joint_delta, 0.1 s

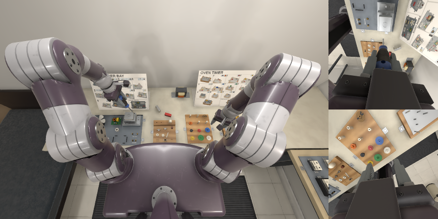R joints 31 11 41 115 2 12 -5, 310 -328 209, 0 0 -100, -47 -88 0, 52. L joints 15 13 21 109 18 41 54, 412 234 316, 0 -20 -98, 99 -12 3, 33. Torso joints 902. Base. Camera 32 -1 902, 48 0 -87, -1 -100 0

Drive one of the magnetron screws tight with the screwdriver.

R500500500500498500502500 L509498486501454498684467 B500500500
